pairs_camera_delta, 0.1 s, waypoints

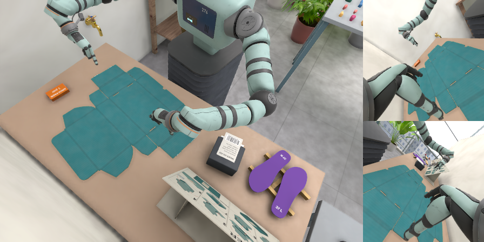R -395 -273 902, 4 60 80, 69 56 -45, 60, tips 13 -11 103, 13 88 104, 5 37 62. L -74 11 744, -18 43 88, 78 61 -15, 60, tips 13 11 103, 13 -88 104, 5 -37 62. Base. Camera 1645, 6 -51 -86

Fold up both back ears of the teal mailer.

R: position x=-3 y=+9 z=+5 rotation rx=-0.1 ry=-0.3 rz=+0.3 grip=-4 thumb thumb_x=+0 thumb_y=+4 thumb_z=+1 index index_x=+0 index_y=-4 index_z=+1 middle middle_x=+0 middle_y=+0 middle_z=+0 | L: position x=-17 y=+20 z=+23 rotation rx=+0.3 ry=+0.0 rz=+0.0 grip=-4 thumb thumb_x=+0 thumb_y=-4 thumb_z=+1 index index_x=+0 index_y=+5 index_z=+0 middle middle_x=+0 middle_y=+0 middle_z=+0 | base forward=+0 left=+0 turn_left=+0.0
